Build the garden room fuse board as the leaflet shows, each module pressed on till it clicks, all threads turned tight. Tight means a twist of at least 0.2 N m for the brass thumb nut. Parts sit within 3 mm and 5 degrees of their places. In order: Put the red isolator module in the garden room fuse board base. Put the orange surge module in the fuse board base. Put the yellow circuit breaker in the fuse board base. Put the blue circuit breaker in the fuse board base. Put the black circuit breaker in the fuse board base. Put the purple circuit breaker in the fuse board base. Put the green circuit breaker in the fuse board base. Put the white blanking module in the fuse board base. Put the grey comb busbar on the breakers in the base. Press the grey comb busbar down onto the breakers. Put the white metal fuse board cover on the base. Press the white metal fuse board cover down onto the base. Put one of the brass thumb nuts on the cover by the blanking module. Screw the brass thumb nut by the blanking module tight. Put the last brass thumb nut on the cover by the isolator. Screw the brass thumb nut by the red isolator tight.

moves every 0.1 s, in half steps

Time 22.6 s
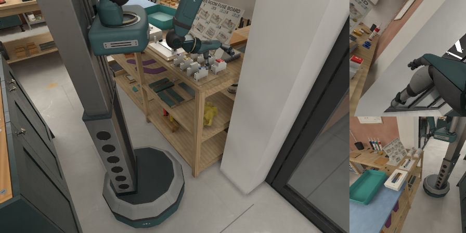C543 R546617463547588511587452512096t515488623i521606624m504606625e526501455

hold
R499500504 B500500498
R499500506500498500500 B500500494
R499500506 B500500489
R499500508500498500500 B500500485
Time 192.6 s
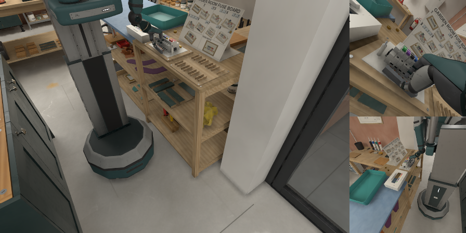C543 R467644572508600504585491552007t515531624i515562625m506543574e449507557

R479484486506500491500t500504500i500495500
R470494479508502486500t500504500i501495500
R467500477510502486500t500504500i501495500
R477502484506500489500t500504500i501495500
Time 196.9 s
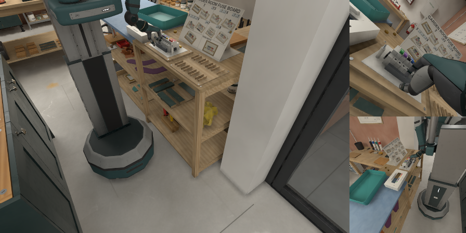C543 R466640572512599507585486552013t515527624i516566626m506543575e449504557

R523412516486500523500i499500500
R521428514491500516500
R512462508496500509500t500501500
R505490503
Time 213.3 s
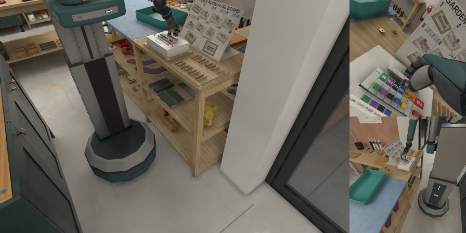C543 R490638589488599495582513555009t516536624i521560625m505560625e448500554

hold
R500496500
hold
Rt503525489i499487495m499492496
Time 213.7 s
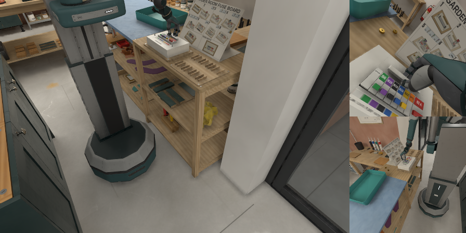C543 R490638589488599494582513555009t516536624i521559625m505560625e449500554

hold
R498500500500500500500t503523491i499488496m500493497
R498500498t501510496i500495498m501497499
R498500498t500499500i501500500m501500500
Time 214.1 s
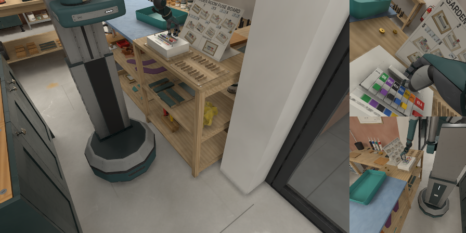C543 R490638590488599495582513555010t516536624i521560625m504561625e449500554

R498500498500500500500t500498500i500502500m501502500
Ri500501500m500501500
R498490498
R498478498500500500500
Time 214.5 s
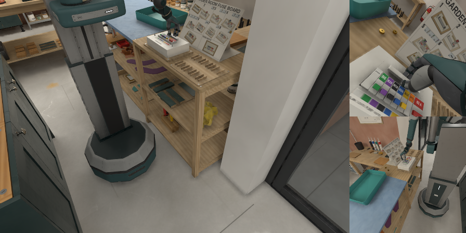C543 R490637590488599495582513555013t516535624i521562625m504563625e448500554

R498454498504496489500
R496436499510492478500i500499500
R496446499510492478500t500498500i500498500m500499500
R498474500i500499500
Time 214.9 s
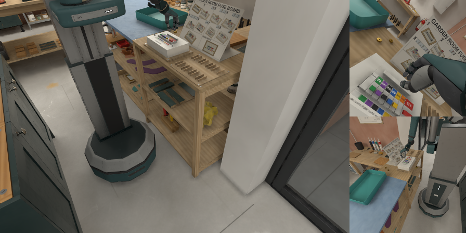C543 R490627589500600500581500559013t515534624i521561625m504562625e445492551

hold
Ri500501500
hold
hold
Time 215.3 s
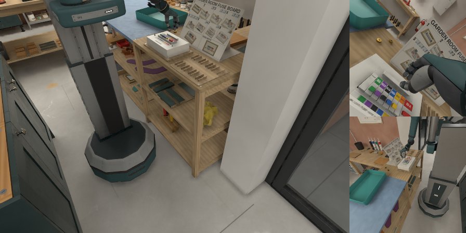C543 R490626590500600500581500559014t515533624i521561625m504561625e444491551

Rt500499501i500501501
Rt499493502i499509503m500495496
Rt499478503i498524503m501484482
Rt500467501i496534500m501483465
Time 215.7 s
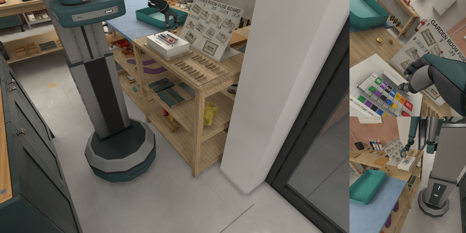C543 R490627590500600500581500559029t514520627i520576628m506551614e444491551

Rt501465498i495534496m500487461
Rt501473496i499524496m500495471
Ri498512497m501500486
Ri498504499m501501492
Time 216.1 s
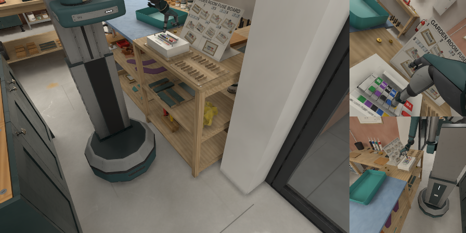C543 R490627590500600500581500559071t515489623i518606624m506543579e444491551

hold
R507500503t500508501i499493501m500500496
R526500518t500511501i500487501
R544500531t500515501i500484501m500500499
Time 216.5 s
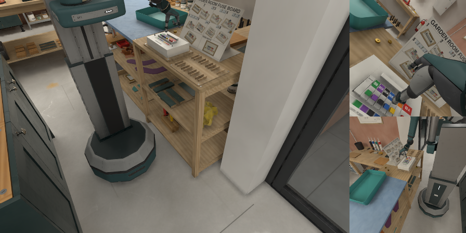C543 R494627592500600500581500559058t516496624i516595625m506543574e445492552

R554500539t500513500i500486500
R547498534t500512500i500487500
R528498519t500514500i500487500
Rt500514500i500488500
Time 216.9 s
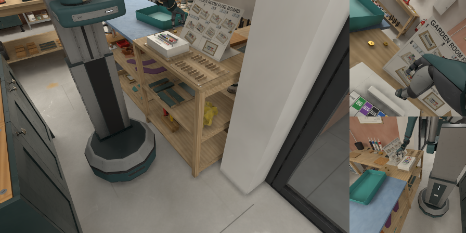C543 R502626598500600500581500559035t515512624i516579625m506543574e447496553

Ri500495500
Rt500502500i500496500
Rt500501500
Rt500499500
Rt501510498i501490498m500500498 B496500500
